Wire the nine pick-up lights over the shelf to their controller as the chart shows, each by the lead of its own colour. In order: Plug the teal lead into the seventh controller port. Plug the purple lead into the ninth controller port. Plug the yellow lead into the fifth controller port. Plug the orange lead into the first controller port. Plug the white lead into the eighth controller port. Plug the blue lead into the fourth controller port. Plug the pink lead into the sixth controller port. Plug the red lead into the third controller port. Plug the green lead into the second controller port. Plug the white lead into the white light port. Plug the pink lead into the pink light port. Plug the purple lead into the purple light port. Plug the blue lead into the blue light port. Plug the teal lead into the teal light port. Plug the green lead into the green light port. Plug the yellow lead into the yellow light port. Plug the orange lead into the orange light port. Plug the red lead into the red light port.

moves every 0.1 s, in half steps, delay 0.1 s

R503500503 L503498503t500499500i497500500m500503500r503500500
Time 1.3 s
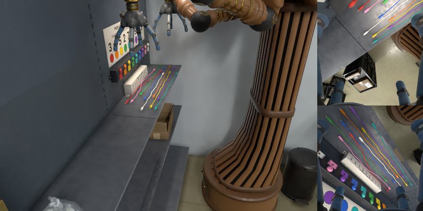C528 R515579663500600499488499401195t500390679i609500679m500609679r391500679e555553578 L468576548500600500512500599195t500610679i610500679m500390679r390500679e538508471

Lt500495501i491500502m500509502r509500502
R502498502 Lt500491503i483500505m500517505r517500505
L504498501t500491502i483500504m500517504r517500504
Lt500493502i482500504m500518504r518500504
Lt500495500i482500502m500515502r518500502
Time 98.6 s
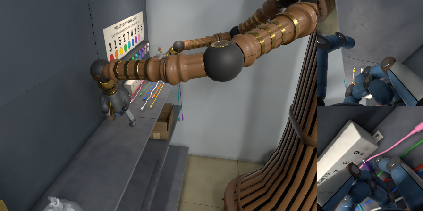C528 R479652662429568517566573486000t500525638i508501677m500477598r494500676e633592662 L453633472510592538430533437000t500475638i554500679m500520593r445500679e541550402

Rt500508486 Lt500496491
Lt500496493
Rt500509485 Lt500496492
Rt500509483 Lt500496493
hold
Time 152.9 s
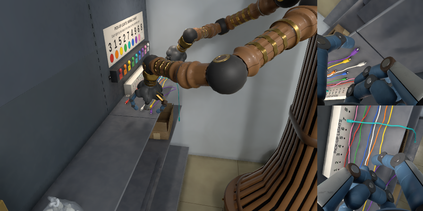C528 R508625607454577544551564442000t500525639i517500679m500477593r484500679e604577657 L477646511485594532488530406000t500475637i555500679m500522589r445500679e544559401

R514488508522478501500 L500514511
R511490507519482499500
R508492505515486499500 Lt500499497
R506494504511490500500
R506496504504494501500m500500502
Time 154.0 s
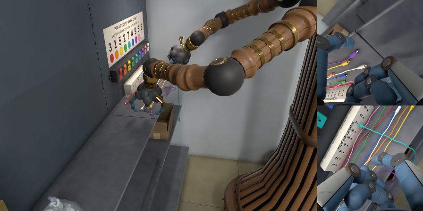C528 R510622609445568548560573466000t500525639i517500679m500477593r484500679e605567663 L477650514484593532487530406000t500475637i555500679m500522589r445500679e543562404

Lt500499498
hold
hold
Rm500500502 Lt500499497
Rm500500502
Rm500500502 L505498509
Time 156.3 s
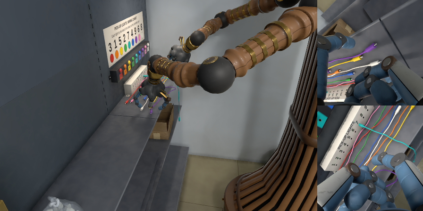C528 R510622609445568548560573466000t500525639i517500679m500477592r484500679e605567663 L481650526483593531493530405000t500475637i553500679m500522589r447500679e540564413

Rm500500502 Li498500500r502500500
Rm500500502 Li498500500r502500500
Rm500500502 Li498500499r502500499
Li498500500r502500500
Rm500500502 Lt500499497i498500499r502500499
Lt500499498i498500500r502500500
Lt500499497i498500499r502500499
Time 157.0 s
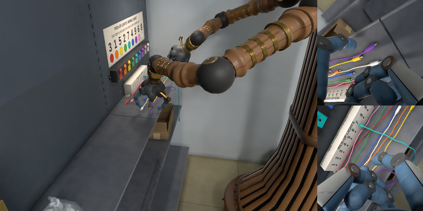C528 R510622609445568548560573466000t500525639i517500679m500478592r484500679e605567663 L481650526483593531493530405000t500475637i549500678m500522589r451500678e540564413

Lt500496493i495500498m500500504r505500498
Li495500498r505500498
L502500499t500496493i495500498r505500498
Rm500500502 L502504499i495500498m500500504r505500498
Rm500500502 L504508499i495500498r505500498
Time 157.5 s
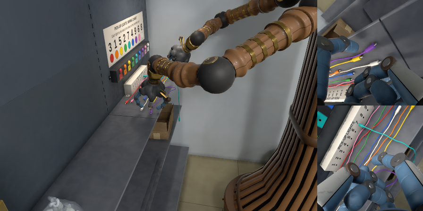C528 R510622609445568548560573466000t500525639i517500679m500477592r484500679e605567663 L480650526483593531493530405000t500474636i543500676m500522590r457500676e540564413

Rm500500502 L504510499i495500498r505500498
L502510499t500496493i495500498m500500504r505500498
Rm500500502 L503508501i495500498r505500498
L503508501t500496492i495500498r505500498
L502510499i495500498r505500498
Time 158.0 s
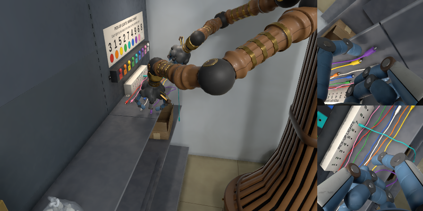C528 R510622609445568548560573466000t500525639i517500679m500478592r484500679e605567663 L481653526483593531493530405000t500474637i535500672m500523590r464500673e540566413

L504510499t500496494i495500498r505500498
L504510501t500496493i495500498r505500498
L502510499t500496493i495500497r505500497
Rm500500502 L502510499t500496493i495500498m499500505r505500498e496502508
Rm500500502 L502510499t500496492i495500498r505500498e496500508
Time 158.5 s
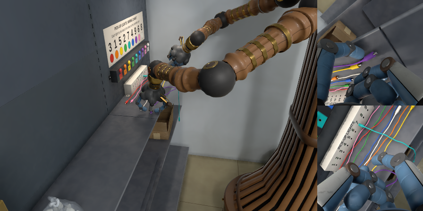C528 R510622609445568548560573466000t500525639i517500679m500477591r484500679e605567663 L481657526483593531493530405000t500474637i527500669m500523590r472500669e540567414

Rt500501497m500500502 L502508499t500496491i495500497m500500504r505500497
Rt500501498 L503508501t500496493i495500498r505500498
Rm500500502 L503506501t500496492i495500497r505500497
L502504499t500496493i496500497r505500497
L502506499i496500497r504500497
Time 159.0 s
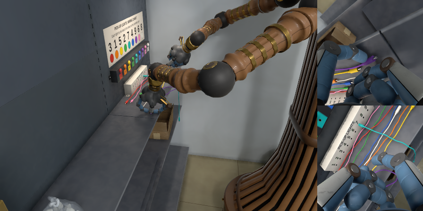C528 R510622609445568548560573466000t500525639i517500679m500478592r484500679e605567663 L481659526483593531493530405000t500474637i520500665m500522591r479500666e540568414

L502506499t500496492i496500497r504500497
L502504499t500496491i496501497r504500497
Lt500496492i496501497r504500497
Lt500496494i496502497m500500505r504500497
Rm500500502 L503500501i496501497r504500497
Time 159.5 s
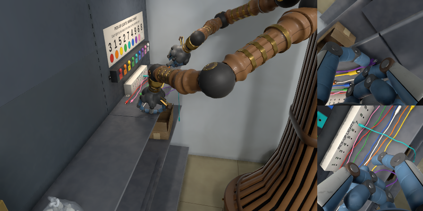C528 R510622609445568548560573466000t500525639i517500679m500477592r484500679e605567663 L481661526483593531493530405000t500474637i514500660m500522591r485500661e541569414

Rt500501497m500500502 Li496500497r504500497
Rt500501498 Li496498497r504500497
L504498499
Rm500500502 Li496499497m500500504
Lr504500497
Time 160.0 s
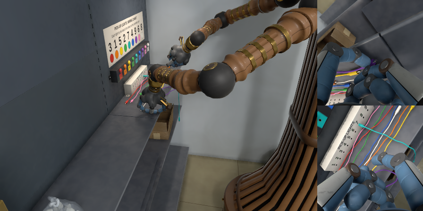C528 R510622609445568548560573466000t500525639i517500679m500478592r484500679e605567663 L481661526483593531493530405000t500473637i513500659m500522593r486500660e541569414

Lt500496494
L502498499
hold
Rm500500502
Rm500500502 L502498499
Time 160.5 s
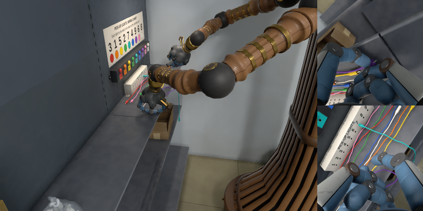C528 R510622609445568548560573466000t500525639i517500679m500477592r484500679e605567663 L481661526483593531493530405000t500473638i513500659m500522592r487500660e541569414

Rt500501498m500500502
hold
Rm500500502 L502496499
L502494499
L502490499
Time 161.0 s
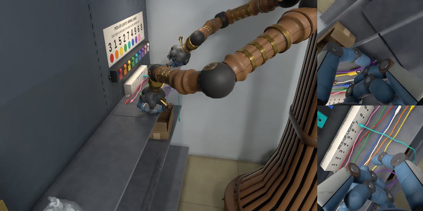C528 R510622609445568548560573466000t500525638i517500679m500477592r484500679e605567663 L480660526483593531493530405000t500473638i513500659m500522593r487500660e541569414

L502486499
L501478496
L498468490501502502500
L493466486501510502500
Rm500500502 L485476482500520500500
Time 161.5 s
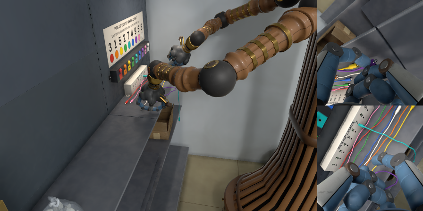C528 R510622609445568548560573466000t500525639i517500679m500477592r484500679e605567663 L480655525482593532491530405000t500473638i513500659m500522593r487500660e541567413

Rm500500502 L478490480502526499500
R502500499 L475496479503530501500e491488505
Rm500500502 L475498479503530501500
L478498480503530501500
R500498489498496501500 L480498482503532501500
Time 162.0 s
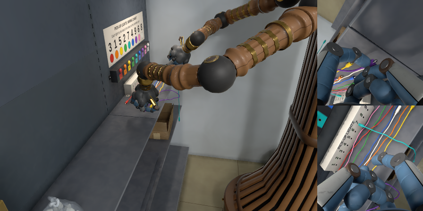C528 R510622609445568548560573466000t500525638i517500679m500477592r484500679e604567663 L473653519491593537466532411000t500473638i513500659m500522592r487500660e540563411

R497500467497488503500 L483498483501532502500
R490502444495480504500 L486498484501530502500
R484502427492474503500 L486498486502530499500
R482502415491470503500 L488498485502530499500e486498526
R481504407489466506500m500500502 L491500486501530502500
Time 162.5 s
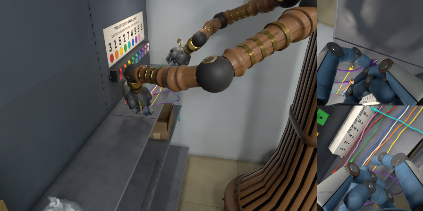C528 R505623592435569533564573474000t500525639i517500679m500477591r484500679e601567660 L468653515504592539439533428000t500473638i513500659m500522593r487500660e538563415

R480504405489464506500m500500502 L491498486501530502500
R481502407489464506500 L491498488501530502500
R481502407487464505500m500500502r499500500 L491496488501532502500
R481504407487464505500 L491498488501532502500
R479506408489464506500 L489498487501530502500
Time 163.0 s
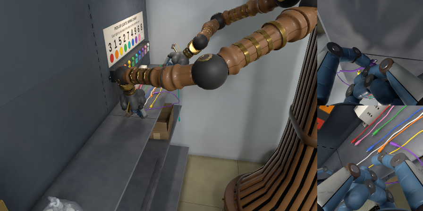C528 R499625567426568506567574487000t500525638i517500679m500477592r483500679e597568657 L466653511513591538421533448000t500473638i513500659m500522592r487500660e536564419

R479508408489464506500 L491498488500530500500e482494543
R476514406491468505500 L491498488502530499500e479492548
R475522409494472507500 L491496488503530501500
R474534412499476509500 L491498488501530502500
R473544416502482510500m500500502 L492498490501528502500
